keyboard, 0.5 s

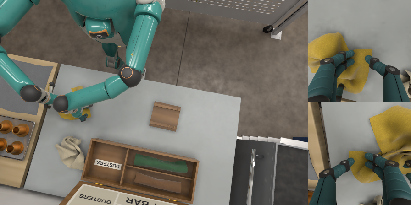R -501 925 154, 1 100 0, 100 -1 -7, 24, tips 0 -21 145, 12 20 147, -12 20 147. L -370 925 108, 0 100 -1, 18 -1 -98, 25, tips 0 21 146, 12 -20 147, -12 -20 147. Base. Camera 1804, 0 99 17, 100 0 0

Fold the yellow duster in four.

R> f9 L> a1 f8
